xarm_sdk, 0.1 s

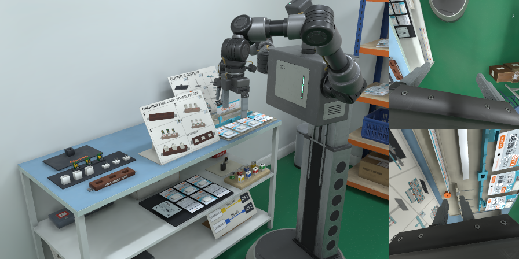R 56 -751 930, 27 9 -96, -33 94 0, 27. L 542 203 1233, 0 0 -100, 0 100 0, 110. Base. Camera 1254 1345 1703, -41 -83 -38, -90 44 -2
right.set_servo_cartesian([55.9, -750.6, 930.1, -179.7, 16.5, -160.6])
right.set_gripper_position(210)
left.set_servo_cartesian([542.0, 202.7, 1233.1, 180.0, 0.2, 180.0])
left.set_gripper_position(850)
base.move(0.0, 0.0, 0.0)

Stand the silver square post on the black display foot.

right.set_servo_cartesian([58.2, -750.3, 929.9, -179.7, 16.4, -160.6])
left.set_servo_cartesian([545.4, 203.0, 1231.5, 180.0, 0.0, 180.0])
base.move(-9.6, 0.0, -0.1)
